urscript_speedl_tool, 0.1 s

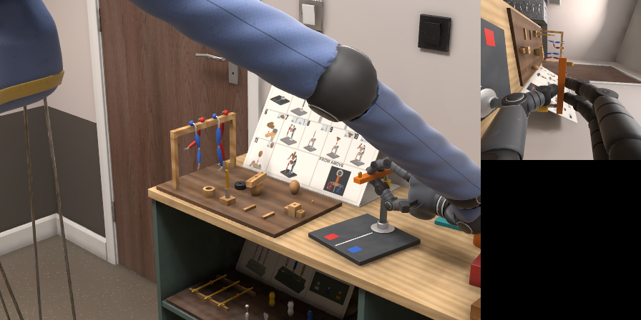R 308 662 1639, -61 -2 79, 1 -100 -2, 7, tips 0 -15 176, 15 14 178, -15 14 178. Base. Camera 825, 0 35 94, 100 1 0

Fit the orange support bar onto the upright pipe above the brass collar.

speedl(in_tool([0.005, -0.052, -0.001, 0.00, 0.00, 0.00]), a=5)
rq_move(255)
set_thumb([0.000, 0.000, 0.000])
set_index([0.000, 0.000, 0.000])
set_middle([0.000, 0.000, 0.000])
set_base([0.000, 0.000, 0.00])
